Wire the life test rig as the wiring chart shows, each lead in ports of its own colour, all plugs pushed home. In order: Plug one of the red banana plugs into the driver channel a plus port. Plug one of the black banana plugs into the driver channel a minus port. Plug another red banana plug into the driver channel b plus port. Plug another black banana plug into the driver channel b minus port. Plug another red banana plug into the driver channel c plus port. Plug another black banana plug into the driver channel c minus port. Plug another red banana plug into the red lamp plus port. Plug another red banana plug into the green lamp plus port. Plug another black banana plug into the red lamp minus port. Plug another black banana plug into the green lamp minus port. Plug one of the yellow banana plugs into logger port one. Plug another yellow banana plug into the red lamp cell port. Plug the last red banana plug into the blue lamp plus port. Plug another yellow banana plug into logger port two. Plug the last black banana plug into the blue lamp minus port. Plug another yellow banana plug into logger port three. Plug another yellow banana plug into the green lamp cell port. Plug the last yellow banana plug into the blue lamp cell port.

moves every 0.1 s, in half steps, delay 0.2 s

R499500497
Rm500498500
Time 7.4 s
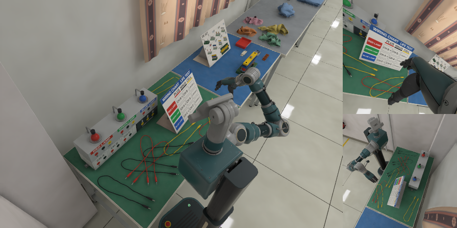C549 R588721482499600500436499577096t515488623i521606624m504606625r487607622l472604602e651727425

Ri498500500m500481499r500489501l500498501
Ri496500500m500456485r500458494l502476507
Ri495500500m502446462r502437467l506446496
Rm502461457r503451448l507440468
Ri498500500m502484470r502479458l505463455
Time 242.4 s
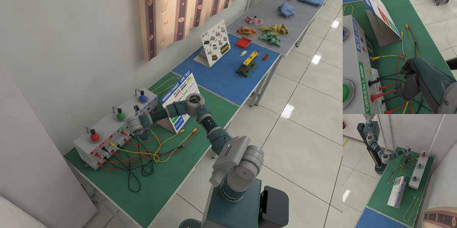C549 R470767444456583535590541514011t517529606i518566608m506543574r490540566l479539559e543703440

R598524536500526494500
R595526537501526492500
R593528537501526490500
R593530537501524490500
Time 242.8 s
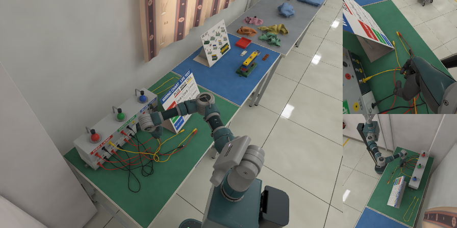C549 R491773452467585542593537498011t517529606i518566608m506543574r490540566l479539559e557705444

R593530537501524490500
R593530537499524489500
R593532537500524487500
R593534537499522485500
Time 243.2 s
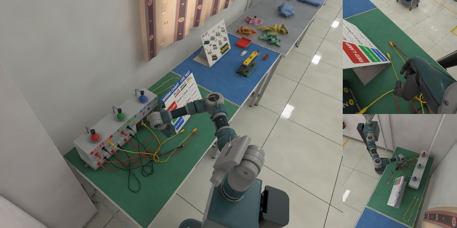C549 R508778459479586546594531484011t517529606i518566608m506543574r490540566l479539559e569706445

R593536537499522485500
R591538536497522482500
R589540535497522482500
R588544533496522480500
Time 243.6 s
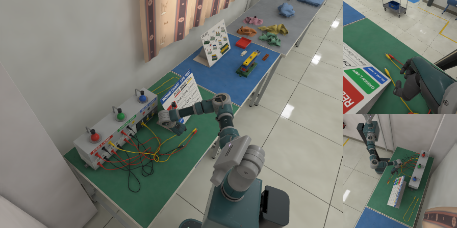C549 R531787468499588547592519467011t517529606i518566608m506543574r490540566l479539559e578707445

R584548532494524479500
R569548527494522481500e490510499
R555544520494518485500e481512500
R536536512495512490500
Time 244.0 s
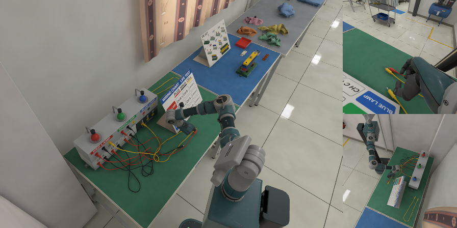C549 R547797475518589542587505452011t517529606i518566608m506543574r490540566l479539559e579709445

R523528506496510492500
R510514501
hold
hold
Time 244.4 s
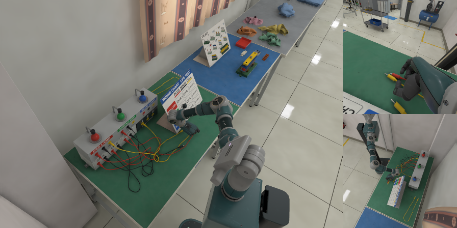C549 R552802476524589538585500447011t517529606i518566608m506543574r490540566l479539559e576712445

R508502490500502500500
R512506483500504500500
R515514480500504500500
R515522480501504503500
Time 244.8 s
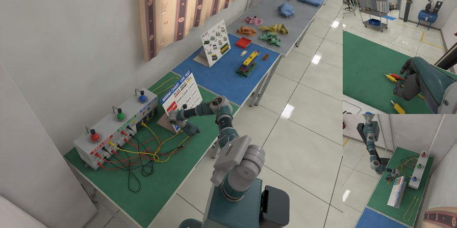C549 R553803475525589538584500446011t517529606i518566608m506543574r490540566l479539559e576712445

R513528481
R508530488500502500500
R506530496
R508526502
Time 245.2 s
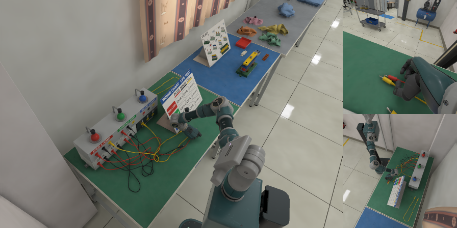C549 R555810472525589538583500444011t517529606i518566608m506543574r490540566l479539559e576713444

R510514509
R513504513
R513504513
R510506509
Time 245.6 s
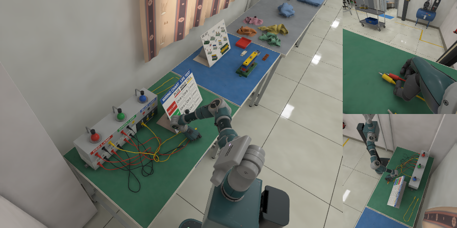C549 R557812474525589538583500444010t517529606i518565608m506543574r490540566l479539559e575715444

hold
Rt500504501i500495500
hold
hold
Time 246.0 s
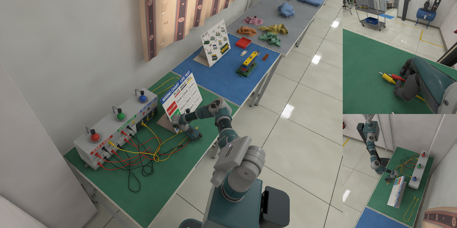C549 R557812474525589538583500444007t518531606i518563607m506543574r490540566l479539559e575715444

Ri500496501
Rt499502501i500496501
Rt499502501i500496501
Rt499503500i500495500
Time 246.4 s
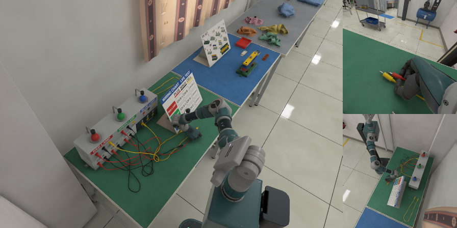C549 R557812475525589538583500444003t518533606i518559607m506543574r490540566l479539559e575715444

Rt500502499i501498499
Rt500507497i501494497m500500498r500500497l500501498
Rt501511495i502491495m500500497l501500497
R503500499i502490495m500500497r500500497l501501497
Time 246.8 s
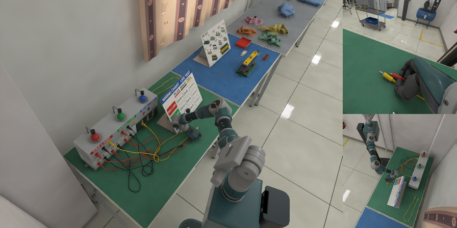C549 R557812475525589538583500444001t518534606i519557607m506544573r490540565l479539559e575715444

R503494499m500500497r500500497l501501498
R503488499t501511496m500500497r500500497l500500498
R501480496t501511495m500500497r500500497l500500498
R500472494t500508496i499493496m500500497r500500497l500500498
